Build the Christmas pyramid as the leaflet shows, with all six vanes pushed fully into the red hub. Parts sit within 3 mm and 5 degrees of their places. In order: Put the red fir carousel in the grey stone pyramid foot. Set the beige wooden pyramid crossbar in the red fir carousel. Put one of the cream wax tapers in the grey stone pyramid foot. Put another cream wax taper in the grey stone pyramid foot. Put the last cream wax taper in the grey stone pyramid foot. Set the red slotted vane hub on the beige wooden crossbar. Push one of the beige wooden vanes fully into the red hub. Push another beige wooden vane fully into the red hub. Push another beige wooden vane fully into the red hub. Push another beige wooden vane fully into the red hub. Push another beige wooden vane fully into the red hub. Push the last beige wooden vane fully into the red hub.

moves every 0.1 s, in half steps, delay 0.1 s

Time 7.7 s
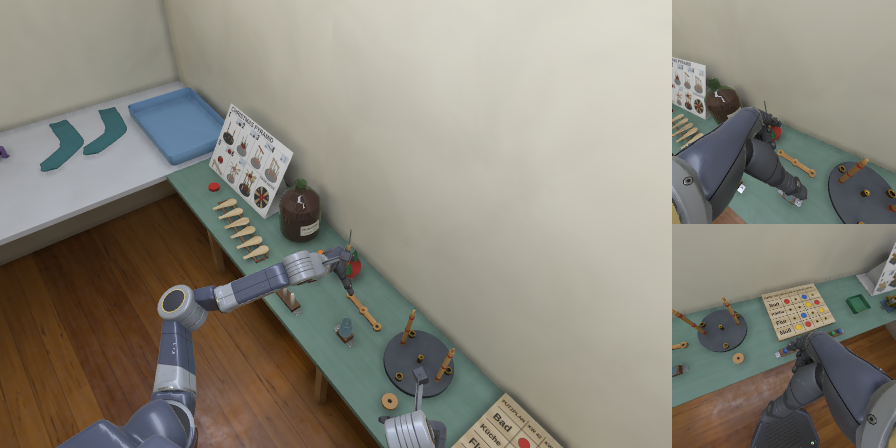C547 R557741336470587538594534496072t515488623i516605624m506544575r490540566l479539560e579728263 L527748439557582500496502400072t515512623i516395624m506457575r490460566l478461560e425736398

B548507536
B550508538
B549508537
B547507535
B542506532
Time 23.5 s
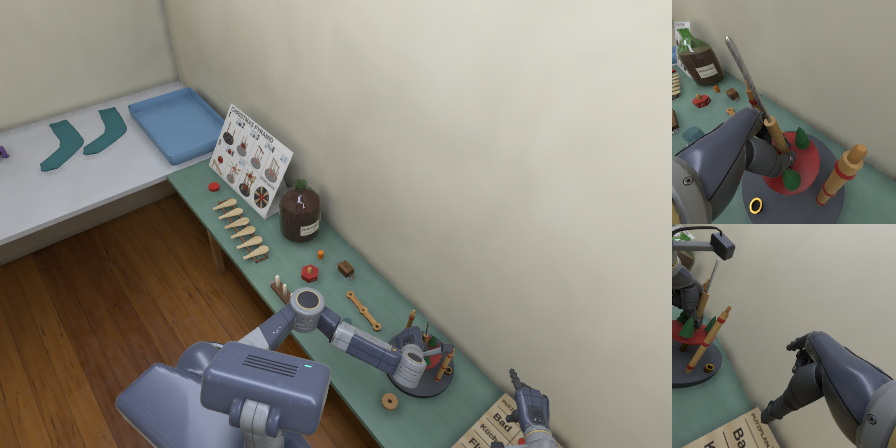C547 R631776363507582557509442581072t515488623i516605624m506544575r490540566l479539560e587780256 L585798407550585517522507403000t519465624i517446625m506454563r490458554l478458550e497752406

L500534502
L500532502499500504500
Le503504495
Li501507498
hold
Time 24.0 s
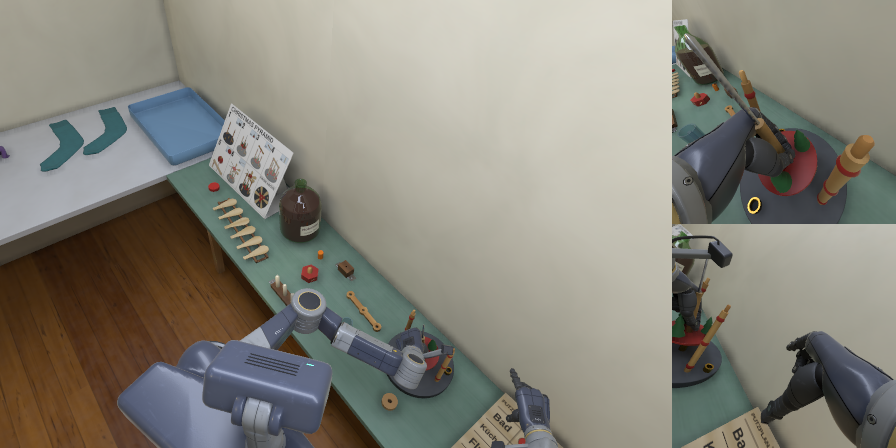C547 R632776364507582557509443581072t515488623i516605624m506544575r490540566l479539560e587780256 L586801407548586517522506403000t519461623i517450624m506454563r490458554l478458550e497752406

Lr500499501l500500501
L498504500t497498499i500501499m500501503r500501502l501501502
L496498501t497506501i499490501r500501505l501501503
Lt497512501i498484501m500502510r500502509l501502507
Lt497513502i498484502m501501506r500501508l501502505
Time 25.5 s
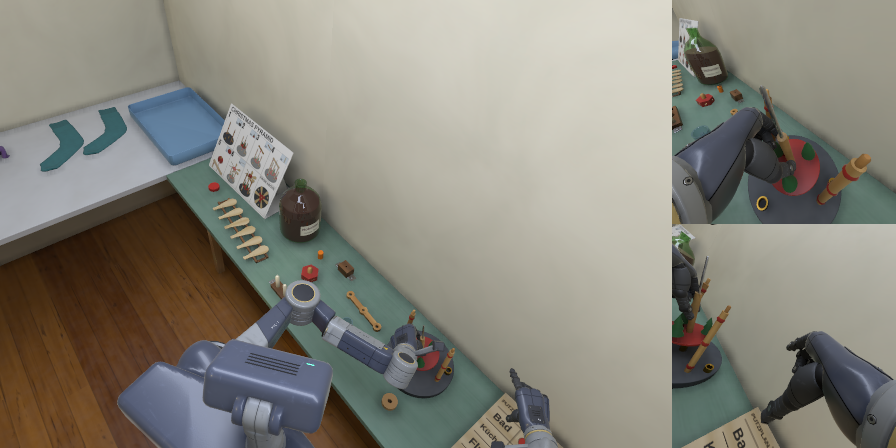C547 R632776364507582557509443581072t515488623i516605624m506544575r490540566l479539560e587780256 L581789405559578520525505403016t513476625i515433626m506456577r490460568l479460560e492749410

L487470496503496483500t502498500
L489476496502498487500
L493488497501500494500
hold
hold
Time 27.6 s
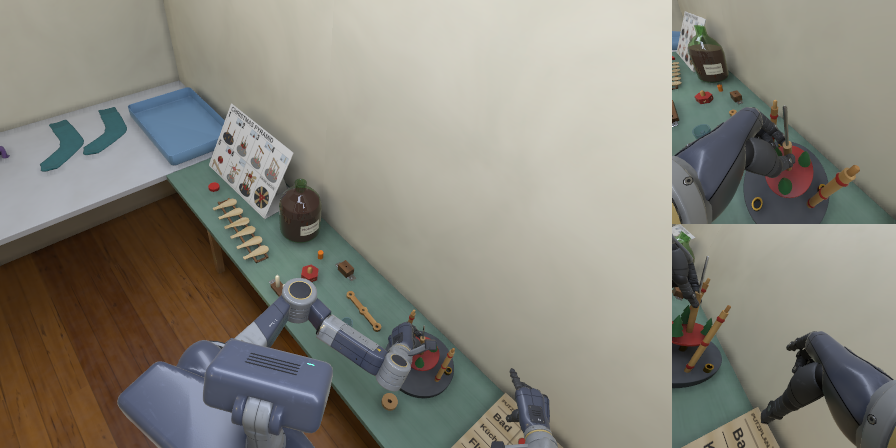C547 R632776364507582557509443581072t515488623i516605624m506544575r490540566l479539560e587780256 L580784405566572522527505404002t515466625i516442626m506456573r490460566l479460559e491749411

L514494508494498511500m500500497r500500497l501500497
L518494509491500518500m500500497r500500497l501500498
L520494509491502518500m500500497r500500497l501500498e522478486
L516498507492502514500t502487496m500500497r500500497l500500498
L509504505495500509500
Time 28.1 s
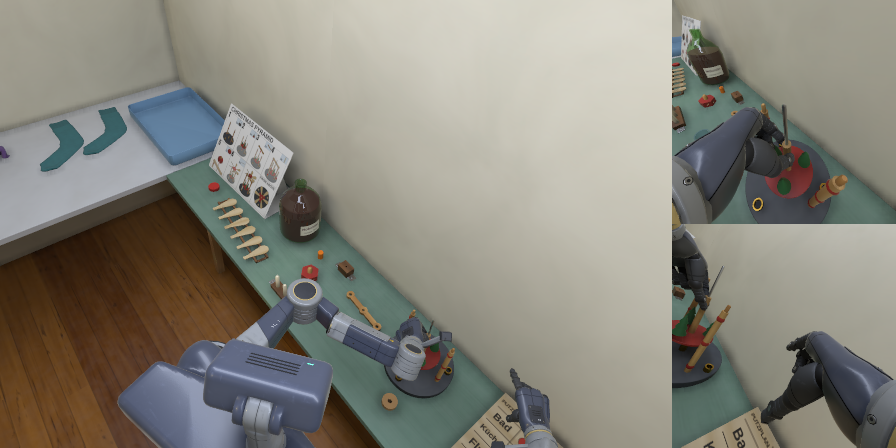C547 R632776364507582557509443581072t515488623i516605624m506544575r490540566l479539560e587780256 L585784407555582516526502404002t515465624i516442625m506456569r490460561l479460555e496745408

L502510502m500500497r500500497l500500498
L498516500500500502500
L496520501m500500497r500499497l500499498
L498518500
L498510498m500500497l500499498
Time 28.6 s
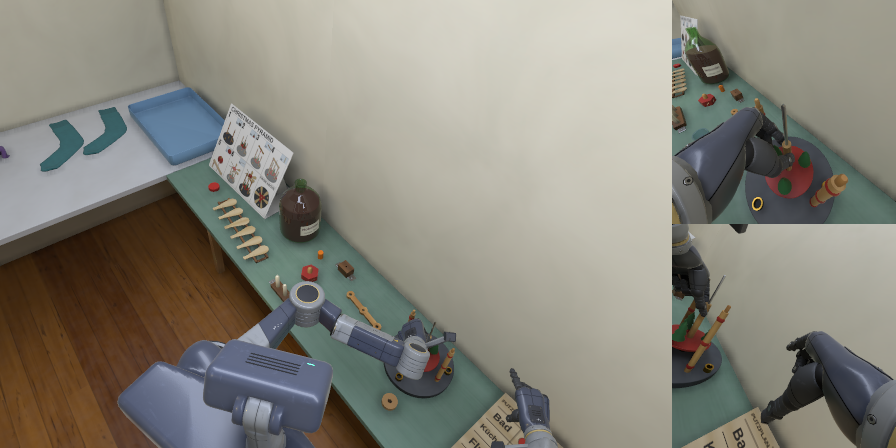C547 R632776364507582557509443581072t515488623i516605624m506544575r490540566l479539560e587780256 L586789407553584516527502404002t515466624i516442625m506456565r490460557l479459552e497748407

hold
Lm500499498r500499499l500499499
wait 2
Lr499498499
L498498500500496500500
L498498498500492500500
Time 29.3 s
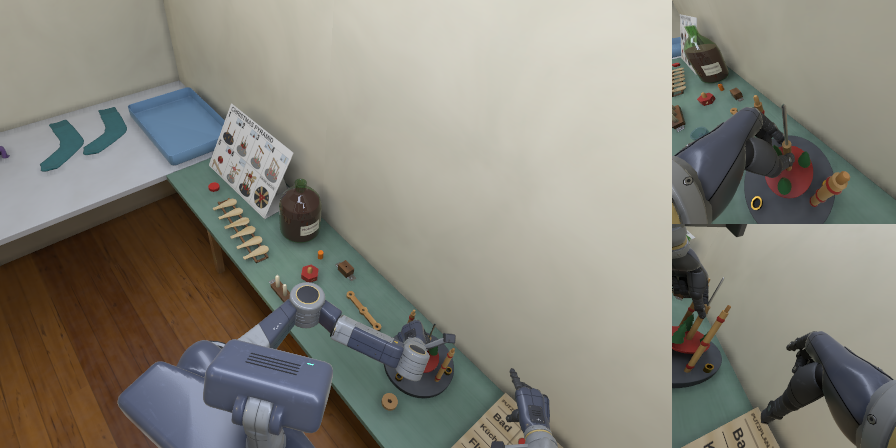C547 R632776364507582557509443581072t515488623i516605624m506544575r490540566l479539560e587780256 L586789407552584517528502404002t515466624i516442625m507455563r490457556l478458551e497748407

L497498496500484498500
L497498496500476498500
L497498496500472500500
L500498498500470500500
L499498496500470500500e534494462
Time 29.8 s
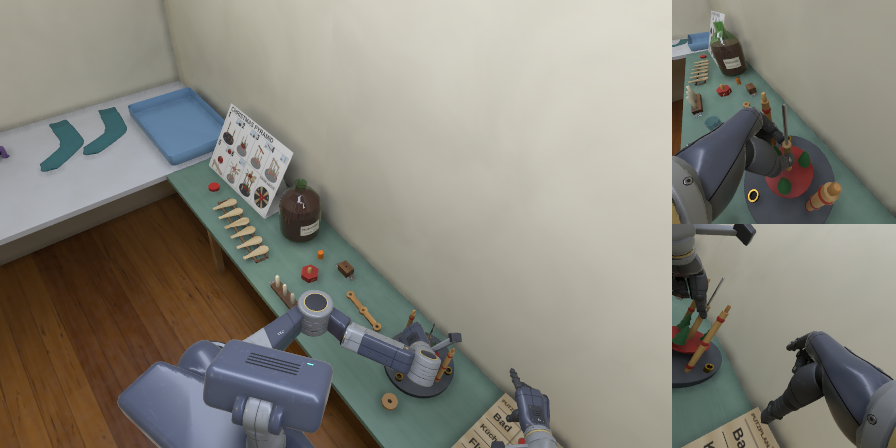C547 R632776364507582557509443581072t515488623i516605624m506544575r490540566l479539560e587780256 L586789407548583528548501412002t515466624i516442625m507455563r490457556l478458551e504749400

L497498496500470500500
L498498498500476500500
L498498498500486500500
L496498499500492500500
hold
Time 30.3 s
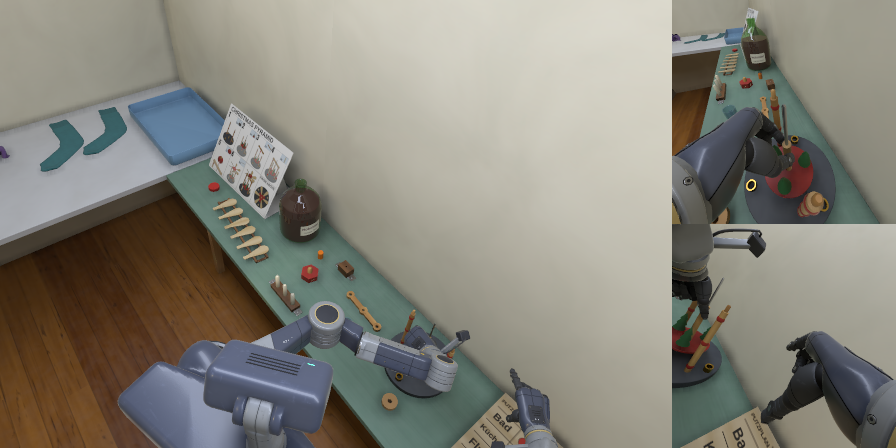C547 R632776364507582557509443581072t515488623i516605624m506544575r490540566l479539560e587780256 L585789407542584536564501423002t515466624i516442625m507455563r490457556l478458551e509748393

hold
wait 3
L498496500
hold
Lt503486496
hold
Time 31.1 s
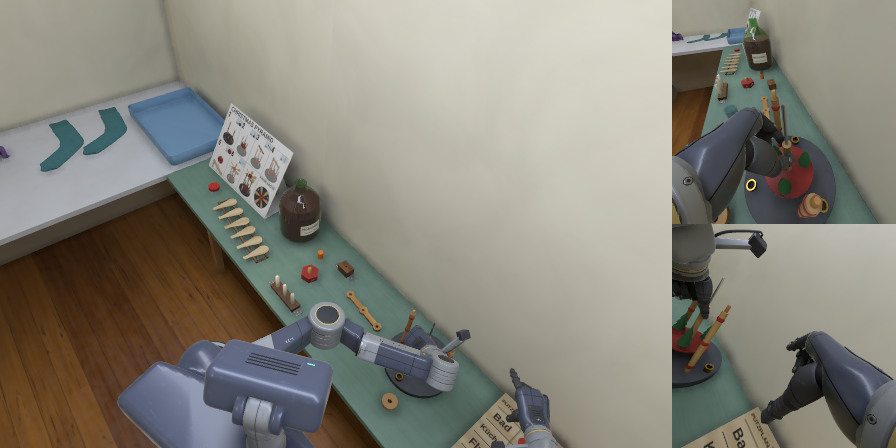C547 R632776364507582557509443581072t515488623i516605624m506544575r490540566l479539560e587780256 L586789407542584536564501423002t515466624i516442625m507455563r490457556l478458551e509748393

hold
Rt500508501i500492501 Lt501493498i501507498
Rt500512501i500489501 Lt499500500i500501500
Rt500512501i500488501 Lt500502500i500499500
Rt500513500i500487500 Lt500503500i500498500
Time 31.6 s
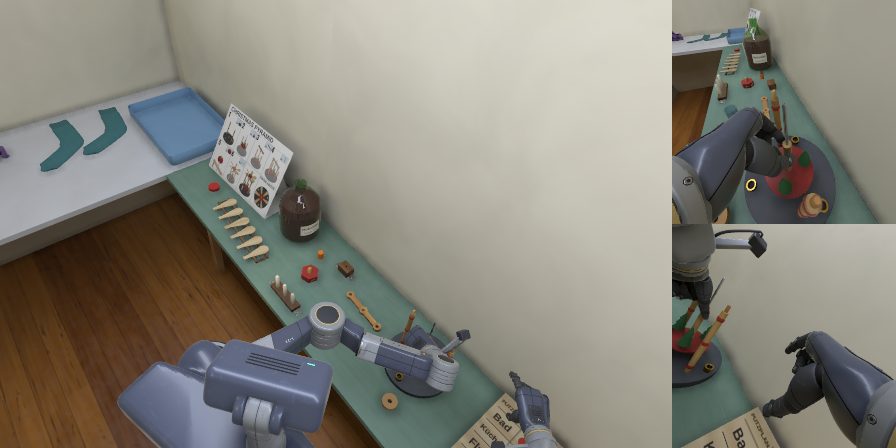C547 R632776364507582557509443581056t515499624i516594625m506544575r490540566l479539560e587780256 L586789407542584536564501423005t515467625i516441626m507455563r490457556l478458551e509748393

Rt500513500i500486500 Lt500503499i499496499
Rt500513500i500487500 Lt500507500i499492500m500500502r500501502l500501501
Rt500512500i500487500 Lt500506500m500503504r501503503l501503503
Rt500511500i500488500 Lt500504500i500495500m500500505r500502506l500501504
Rt500509500i500495500 Lm500502505r500501504l500501503
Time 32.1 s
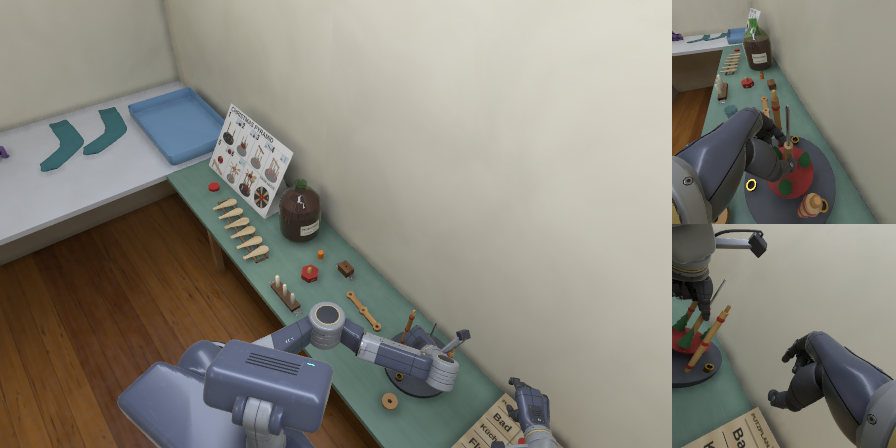C547 R632776364507582557509443581027t515517624i516574625m506544575r490540566l479539560e587780256 L586789407542584536564501423015t515474624i515433626m507457566r490460559l478460553e509748393

Rt500507500i500496500 Lm500500507l500499504
Rt500501499i500495499m500500499r500500499l500500499 Lr500500502l501501504
Rt500501500i499498500m500500499r500501500 Lm500499504r500500502l501501504
Rt500504499i500496499 Lr500500502
Rt501511498i501492498m500500498r500501498l501500498 Lm500500501r500500502
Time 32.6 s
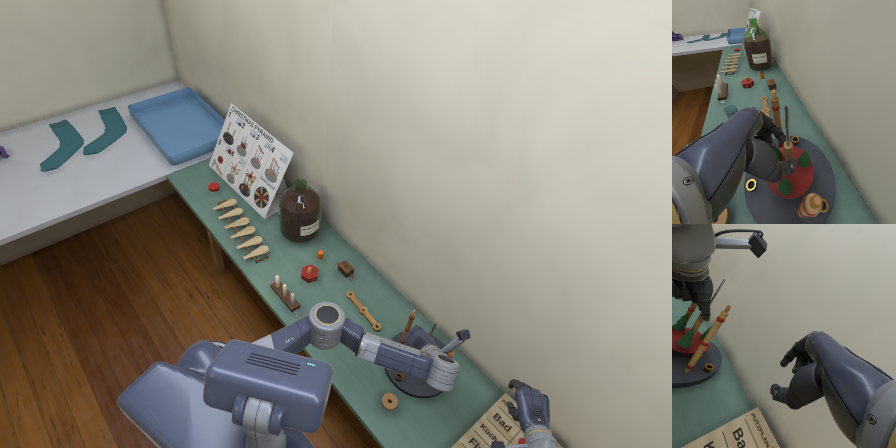C547 R632776364507582557509443581018t515523624i515569625m506544574r490540566l478539559e587780256 L586789407542584536564501423015t515474624i515432625m507456573r490460563l479461559e509748393

Rt500501500i500499500m500500501r500499500l501500500 Lr500500502
Rt500505499i500495499m500500499r500500499l500500499 Lr500500502
Rt499495502i499506502m500500502r500500501l500500501
Ri499504501l500500501
Rt500495501r500500501
hold
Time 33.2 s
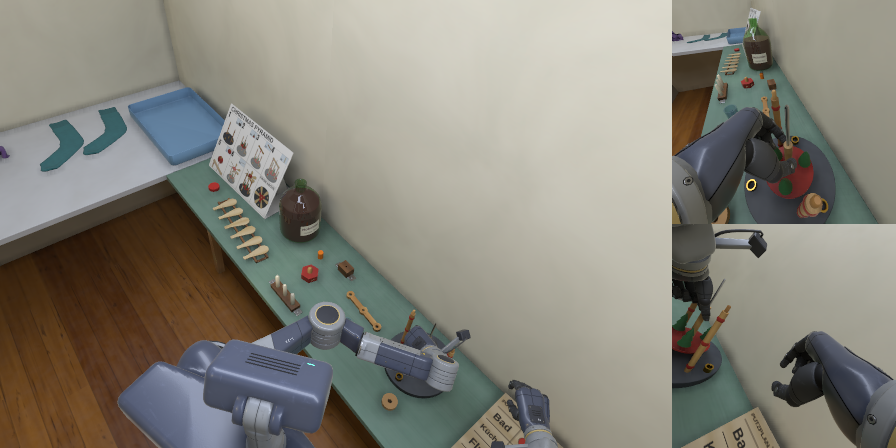C547 R632776364507582557509443581016t515525625i515569625m506543574r490540566l479539559e587780256 L586789407542584536564501423015t515474624i515432625m507457574r490460566l479461559e509748393

R489494508498502502500 L493490495
R475488521497506507500 L484474489
R456480536496510513500 L472460489502504500500
R436472552495514517500e532460507 L460454493504508501500
R424470562493516517500 L447452501509516503500e464476547
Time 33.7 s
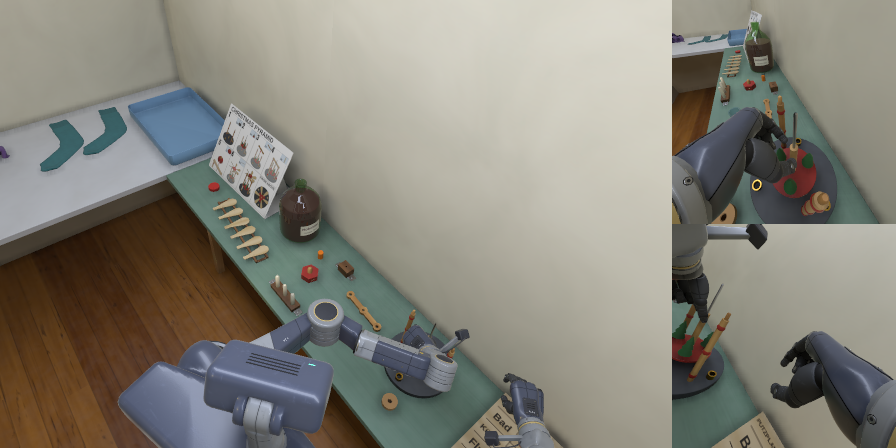C547 R625773370504584555518446582018t515524624i515570625m506543574r490540566l479539559e591775257 L582783405542583536562502422015t515474624i515432625m507457574r490460566l479461559e506745397

R420470567493516517500 L434448516511526504500e442472565
R420472567495516517500 L426446529514532508500e427466572
R420474567495514515500 L428442539516534507500e414460568
R420478567496512513500 L430440543516534507500
R422480566496512511500 L431438547514534508500
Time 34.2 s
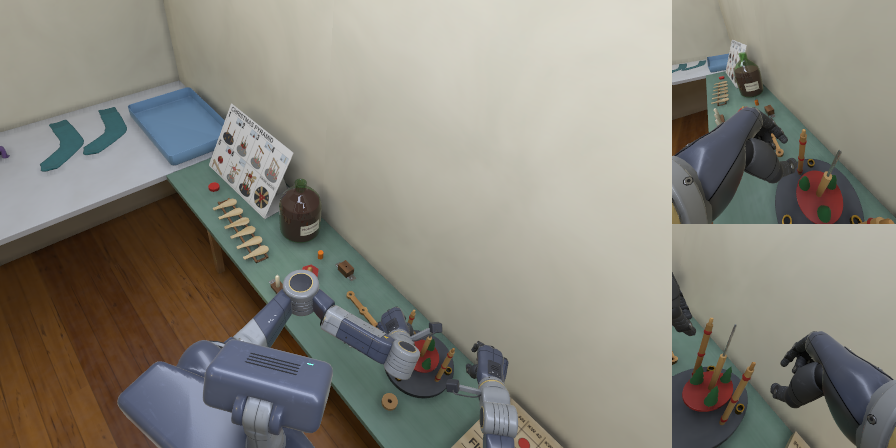C547 R604766388498587549537455581018t515524624i515570625m506543575r490540566l479539559e602764272 L564768412548581534538515409015t515474624i515432625m507457574r490460566l479461559e485736416

R421482569497512509500 L432442553514534508500e383462549
R421484571497512507500 L433446558514534508500e373464539
R421490571497512507500 L436450562514534508500e365476528
R423494570499512506500 L438452562514534508500e364484514
R423500572499512506500 L442452561513536506500e362492500
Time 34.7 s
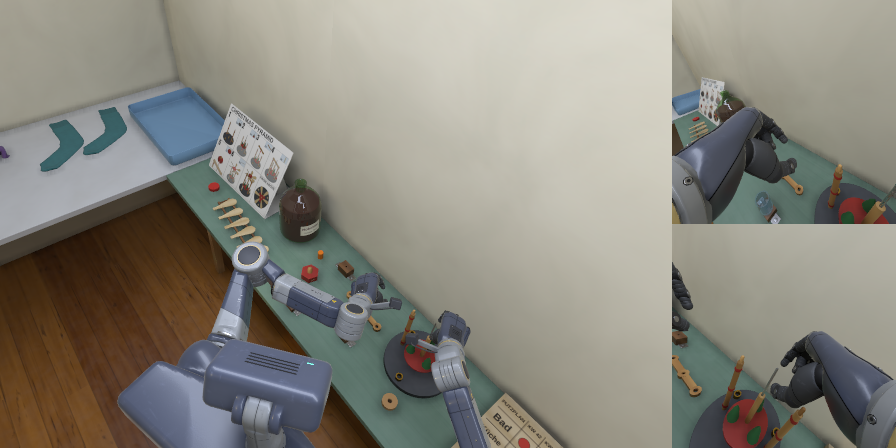C547 R582763407496588547549461578018t515524624i515570625m506543575r490540566l479539559e605759301 L546753427552581528506529405015t515474624i515432625m507457574r490460566l479461559e450728425

R425504572499512506500 L446454560511536506500
R428512574499512506500 L450454560509536505500
R432522573497514507500e457490601 L453454557509536505500
R437534572497516509500e449494592 L454456553509536503500
R443544569498518513500e443508581 L460458548507536503500
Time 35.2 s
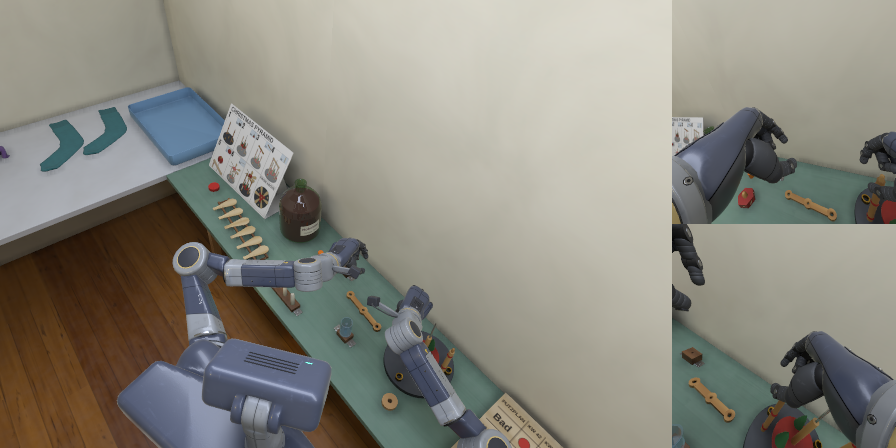C547 R563767428496589545561466572018t515524624i515570625m506543575r490540566l479539559e595756330 L533741444555582517472538412015t515474624i515432625m507457574r490460566l479461559e419730419

R452560561497518517500e443520567 L468464538507530503500
R465574553495520519500e446530550 L479476522506520501500
R477586541494520521500e455534532 L490488510504510499500
R488596524494516523500e466542514
R495600509494512525500e479548496
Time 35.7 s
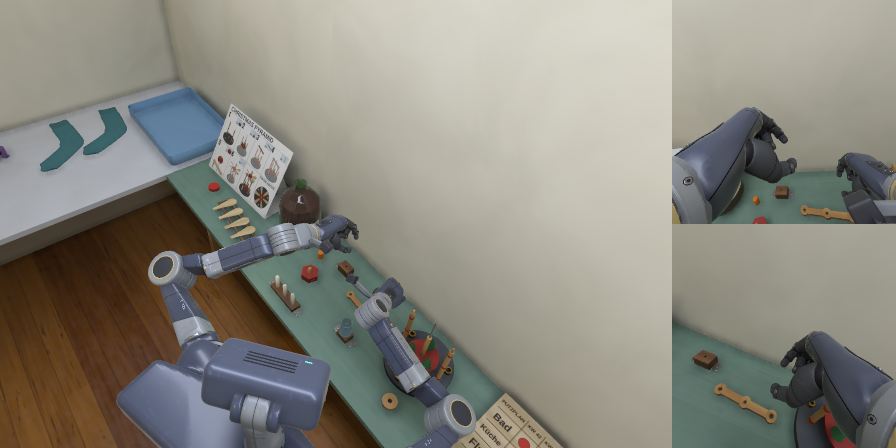C547 R552787443488590542577482561018t515524624i515570625m506543575r490540566l479539559e581764342 L526734451557582510455541421015t515474624i515432625m507457574r490460566l479461559e412733416

R499600496494510523500e487550484
R499590494495506517500e487542486
R494576501498502511500e486532492
R491556508
R490540510
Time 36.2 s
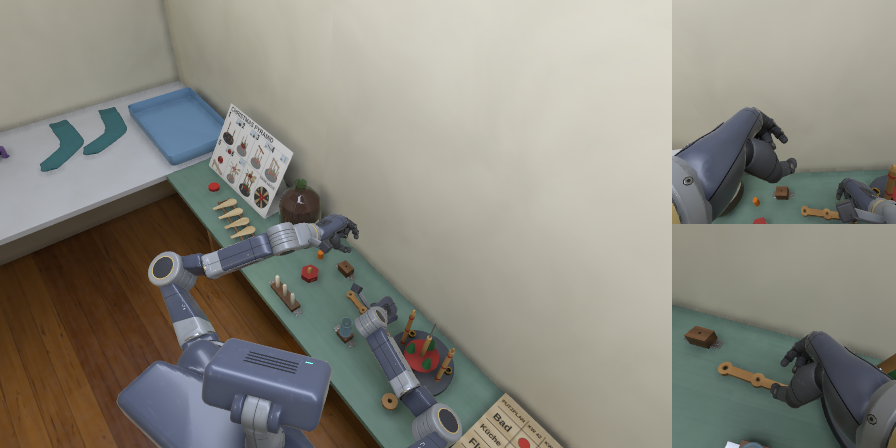C547 R550812444476589539583498556018t515524624i515570625m506543575r490540566l479539559e577774340 L526734451557582510455541421015t515474624i515432625m507457574r490460566l479461559e412733416

R493522507
hold
R500498498
hold
hold
hold
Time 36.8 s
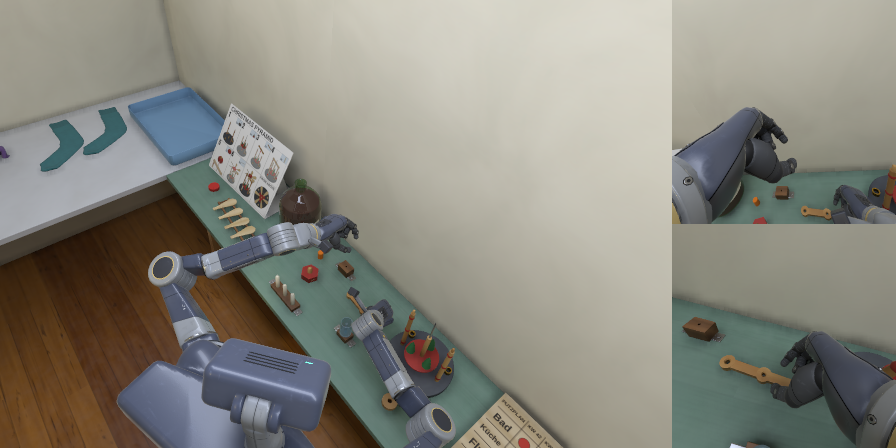C547 R549816446476589539583498556018t515524624i515570625m506543575r490540566l479539559e575775341 L526734451557582510455541421015t515474624i515432625m507457574r490460566l479461559e412733416

hold
R503498495 L503498495
hold
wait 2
R496510503
R493522507
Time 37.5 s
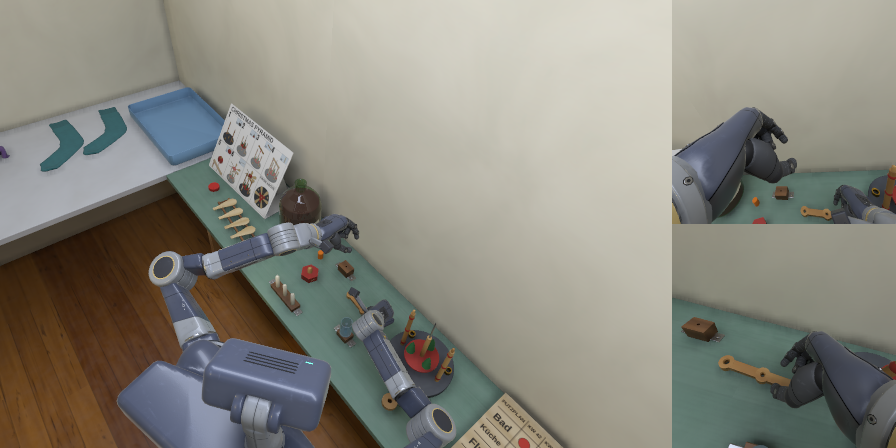C547 R549816446476589539583497556018t515524624i515570625m506543575r490540566l479539559e575776341 L527734451557582510455541421015t515474624i515432625m507457574r490460566l479461559e412733417

R493524507
R495520507
R495518505
R496516503
hold
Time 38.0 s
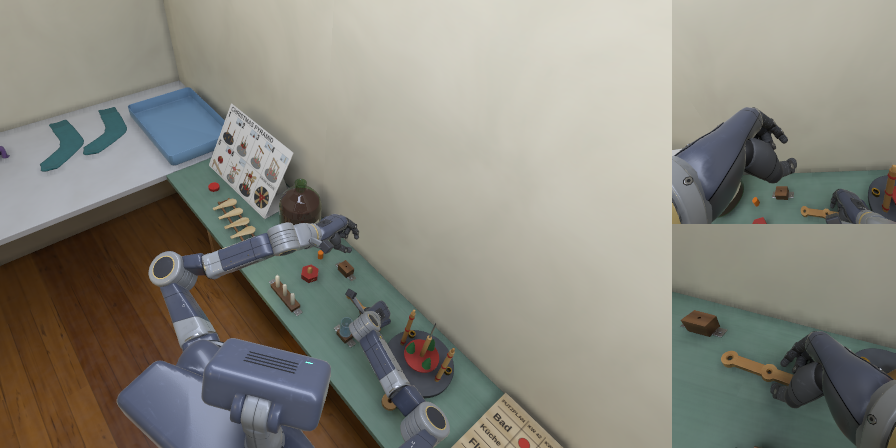C547 R548822448476589539583498556018t515524624i515570625m506543575r490540566l479539559e572777342 L527734451557582510455541421015t515474624i515432625m507457574r490460566l479461559e412733417

hold
hold
Rt500505500i500495500
hold
Rt499505500i500495500
Rt499504500i500495500
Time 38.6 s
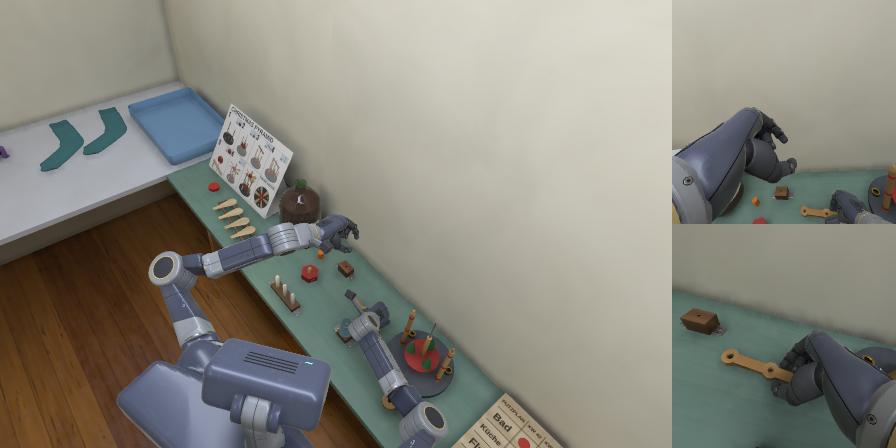C547 R547823449476589539583498556012t516528624i515565625m506543574r490540566l479539559e572777342 L527734451557582510455541421015t515474624i515432625m507457574r490460566l479461559e412733417

Rt499504500i500495500
Rt500504500i501494500
Rt500505500i501494500
Rt500502499i501497499
Rt500507498i501494498m500500498r500500499l500500499
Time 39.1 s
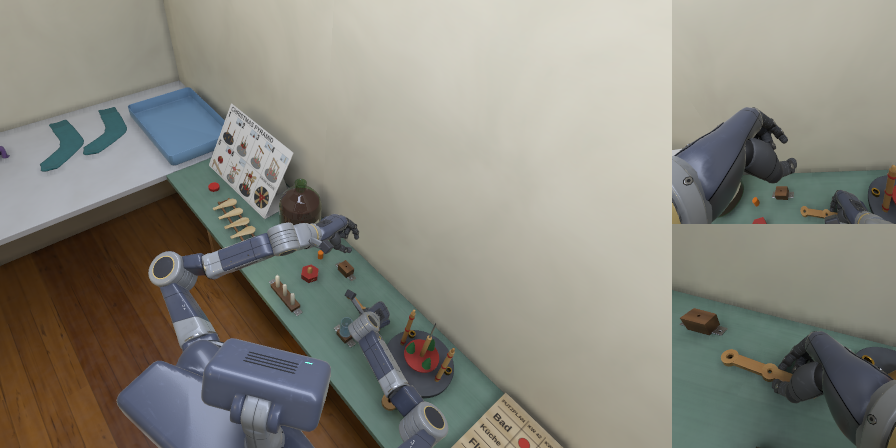C547 R547823449476589539583498556007t515531625i516560626m506543575r490540566l479539559e572777342 L527734451557582510455541421015t515474624i515432625m507457574r490460566l479461559e412733417

Rt500511496i501490496m500500497r500500497l501500497
R500500498t500507498i500494498
Rt500505499i500496499m500500497r500500497
R500494498m500500497r500500497l500500498
R500484498m500500497
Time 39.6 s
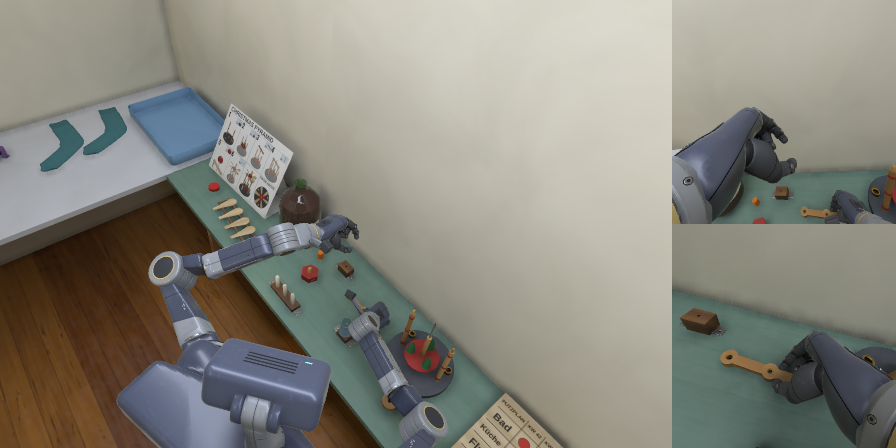C547 R547823449476589539583498556006t515531624i515561626m506544570r490540562l479539556e572777342 L527734451557582510455541421015t515474624i515432625m507457574r490460566l479461559e412733417

R500474498t501505499i501495498m500500497r500501498l500501498e507486505
R502470498
R502472498
R502476498
R502486498
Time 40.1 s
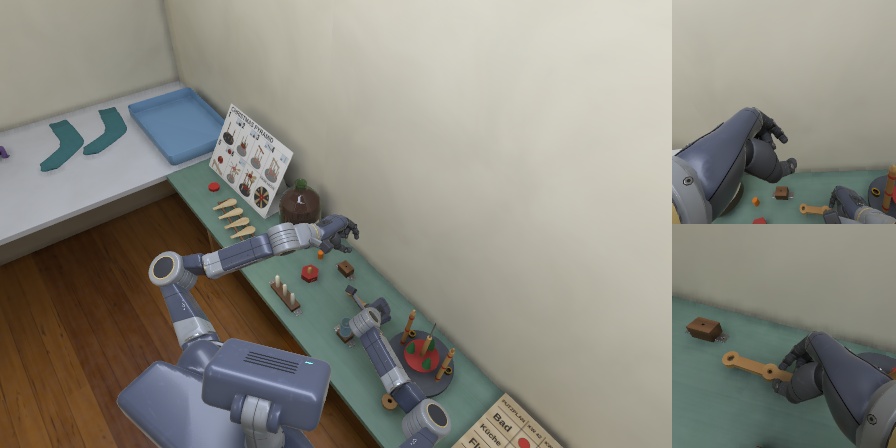C547 R547816449476589539583498556006t515531624i516560625m506544568r490541560l479540554e573774343 L527734451557582510455541421015t515474624i515432625m507457574r490460566l479461559e412733417

R500494498
hold
hold
hold
R501478492500496500500
R498456486500492502500
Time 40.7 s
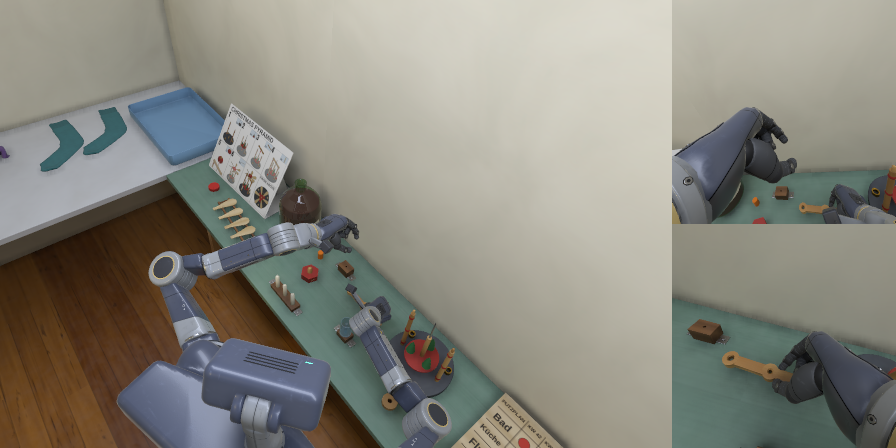C547 R547815449476589538582498557006t515531624i516560625m506544568r490541560l479540554e574774343 L527734451557582510455541421015t515474624i515432625m507457574r490460566l479461559e412733417

R497430482502492502500e525476494
R496410478502492502500e528466497
R498400476500494502500m500500499r500501499e524466498
R503400473501496504500t501507498i501494498r500501498l500501499e522464500 L499500496
R509402468t501508498i501493498m500500498e524462498
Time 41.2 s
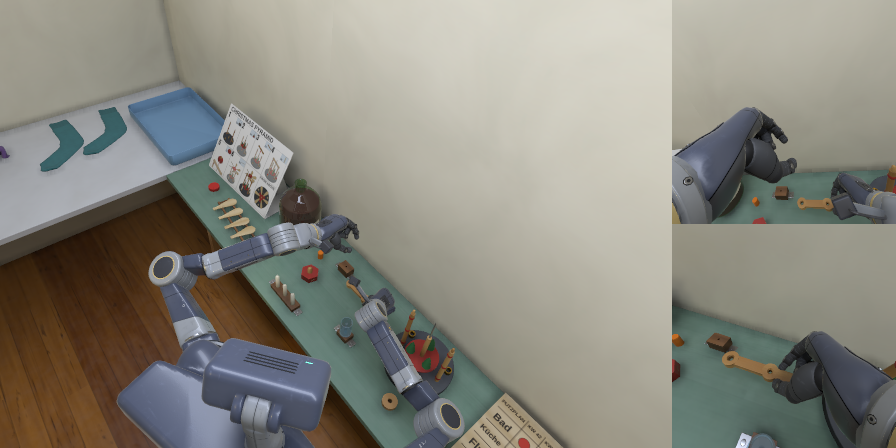C547 R547793444472588538579498562006t515531624i516560625m506544567r490541560l479540554e581766341 L527734451557582510455541421015t515474624i515432625m507457574r490460566l479461559e412733416

R514406463t501509497i501492498m500500497r499501498l500501498e523464494
R523410457500500502500t501510497i501490497r499501498e526468487
R532416450500502502500t501511497i501489497m500501498r500501498l500501498e531470480 L503498495
R543426442500504502500m500501498e537474469 L517504491504506501500
R552436438500504502500r500500499 L532510486511510504500
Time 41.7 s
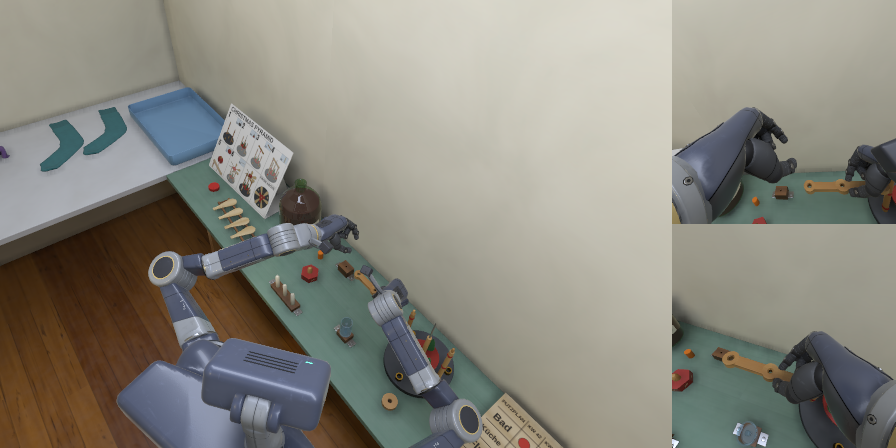C547 R553769432471587539579499561006t515532624i516560625m506545564r490543557l478542552e589757336 L527735451557582510454541421015t515474624i515432625m507457574r490460566l479461559e413733417

R562446436500502502500 L551516481517514505500
R568454437500502502500 L565522476521520506500e542502519
R574462438500502502500 L573526475523522506500e548504520
R578468438t501509498i501491497 L574526473525522506500e552504519
R581476439500498502500t501505498i501494498 L572526473525522506500
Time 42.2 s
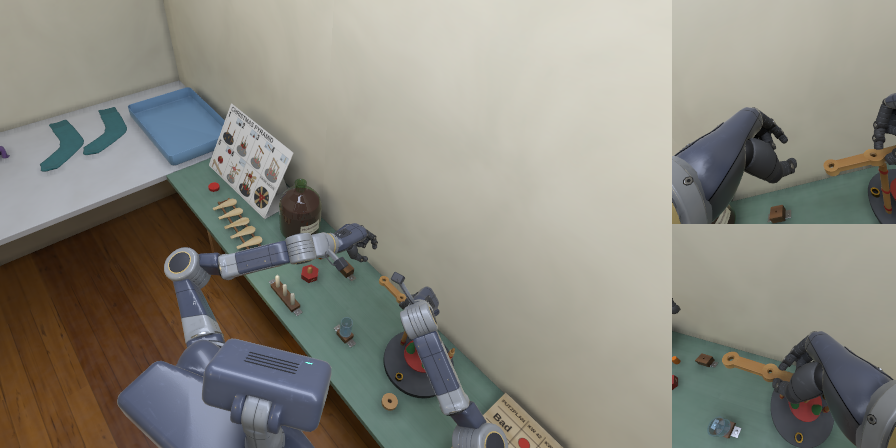C547 R571756416471587540581500559006t515532624i516560626m506545563r490543556l478542551e599756321 L543741446554583515440551439015t515474624i515432625m507457574r490460566l479461559e425734422

R582484445500496502500t501504499i501496499m500499502r500500501l501499501e525510433 L570526473524522508500
R571496453500494500500m500499503r500499502l501499502 L568526474521522506500
R557510464500494500500 L563524477521520504500
R531522480m500500502 L546518484517514503500
R509524494 L527508489511508502500
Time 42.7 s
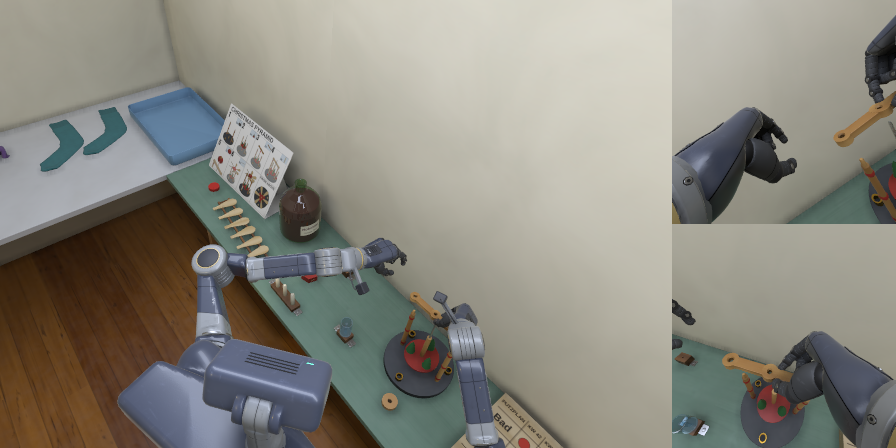C547 R590755403468586539578500563006t516531624i516561626m507544565r490542558l479541553e603761307 L562748440553582522426557464015t515474624i515432625m507457574r490460566l479461559e439735425

R498514498r500500501 L509502494504504501500
Rm500500501l500499501
hold
hold
hold
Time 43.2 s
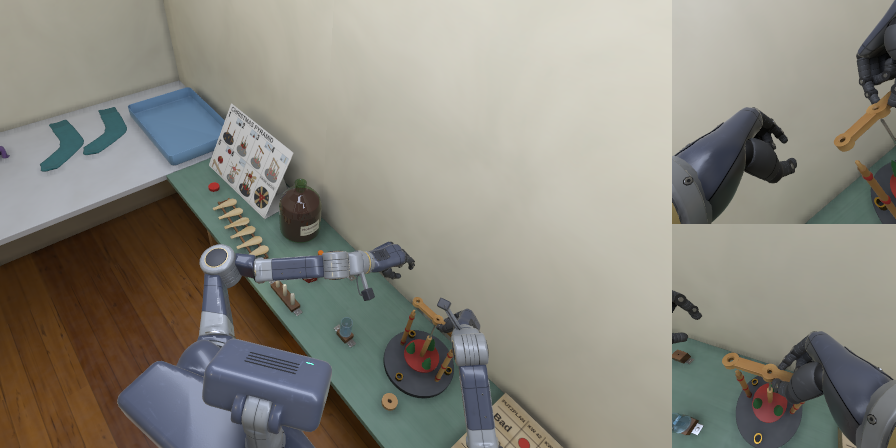C547 R590758403468586539578500563006t516531624i516561626m507544567r490542559l478540554e603763307 L565749439552582523425557468015t515474624i515432625m507457574r490460566l479461559e440735425

hold
R496500499 L498500500
L496500501
hold
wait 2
R500504500506500501500
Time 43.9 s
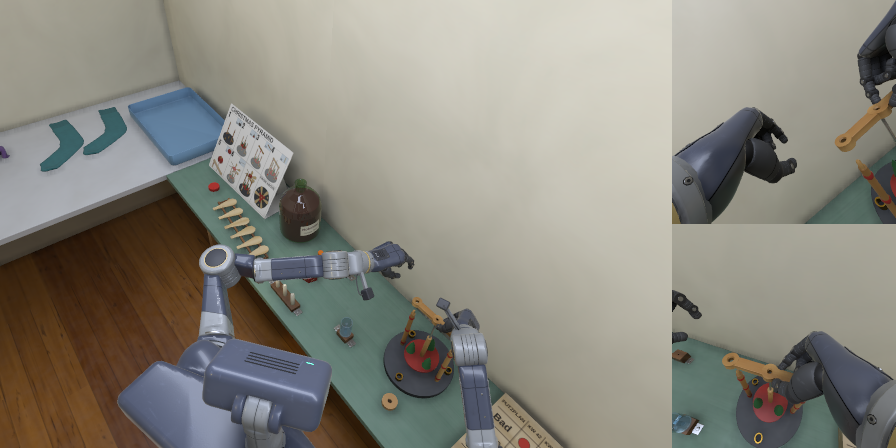C547 R590758403468586539578500563006t516531624i516561626m507544567r490542559l478540554e603763307 L564749439553582523425557467015t515474624i515432625m507457574r490460566l479461559e440735425

R500512500510502500500
R500516498508502501500
R499516496
R500522498
R498528498e496514489
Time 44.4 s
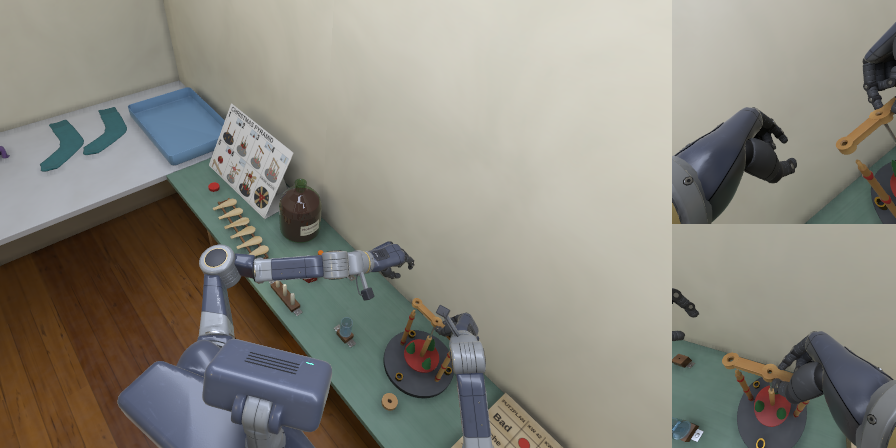C547 R590763403468584544579498562006t516531624i516561626m507544567r490542559l478540554e601769304 L564749439553582523425557467015t515474624i515432625m507457574r490460566l479461559e440735425

R498528498
R498522498
R498512498
hold
hold
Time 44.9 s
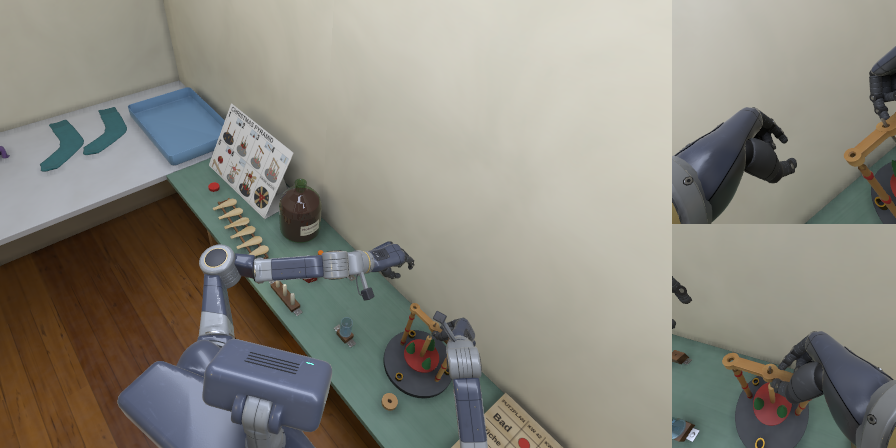C547 R590768404468584544578497562006t516531624i516561626m507544567r490542559l478540554e600772302 L564749439553582523425557467015t515474624i515432625m507457574r490460566l479461559e440735425

hold
R500502498
R499506496
R499508496
R500506498
